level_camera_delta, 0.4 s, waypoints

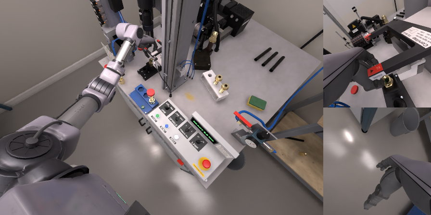R 221 1046 -438, -28 71 -64, 51 68 53, 96, tips 15 -12 123, 26 106 124, 5 106 125, -16 106 122, -40 102 103. L -64 644 622, 12 99 -8, -71 3 -70, 36, tips 15 -21 124, 23 -72 125, 5 -72 125, -11 -41 66, -27 -38 60. Base. Head 40 68. Camera 1635, 0 93 37, 100 0 0

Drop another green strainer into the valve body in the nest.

R500500500t500500500i500500500m500500500r500500500l500500500 L514455555505491479500t500501500i500500500m500500500r500500500l500500500 B500500500 E499500
